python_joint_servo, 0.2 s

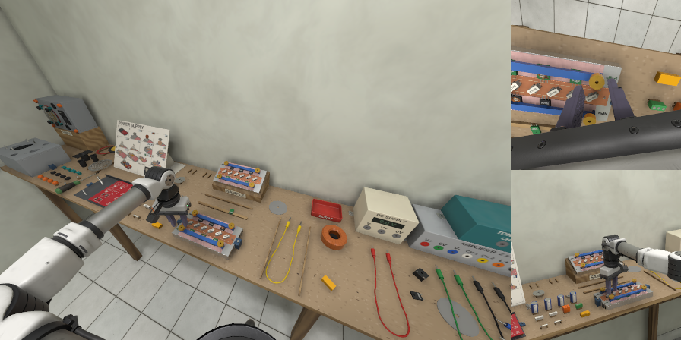R joints -68 92 92 101 89 88 161, 727 157 84, 0 0 -100, 24 97 0, 34. Torso joints 611. Base. Camera 254 -22 638, 78 -21 -59, -25 -97 0
arm.servo_j([-1.193, 1.600, 1.604, 1.765, 1.548, 1.533, 2.815])
arm.gripper.move(0.034)
torso.move(0.611)
base.move(0.000, 0.000, 0.000)

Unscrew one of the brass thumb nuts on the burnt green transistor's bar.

arm.servo_j([-1.193, 1.570, 1.642, 1.763, 1.586, 1.501, 2.816])
